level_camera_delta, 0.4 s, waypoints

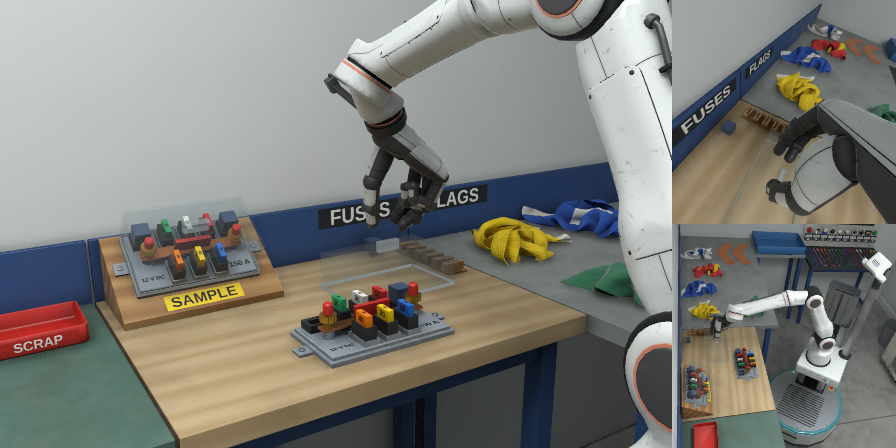R 86 291 1130, -25 95 19, 84 12 53, 38, tips 21 36 176, 34 96 178, 9 96 178, -14 57 93, -30 56 83. Base. Camera 415, 0 26 97, 100 2 0

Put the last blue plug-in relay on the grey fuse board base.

R487513632501498502501t500500500i500500500m501500500r500500501l501500501 B500500500
